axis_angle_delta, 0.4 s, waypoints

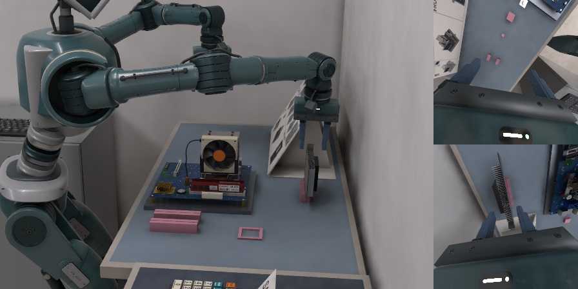R 623 -230 147, 0 10 -100, -95 33 3, 46. L 445 154 214, 1 0 -100, -99 10 -1, 103. Base. Camera 15 -1738 708, 22 92 -33, 97 -23 0

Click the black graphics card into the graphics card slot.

right position: 0.2 0.1 -4.9; rotation: 0.01 -0.16 -0.99 0.5
left position: 0.0 0.0 0.0
base: 0.0 0.0 0.0
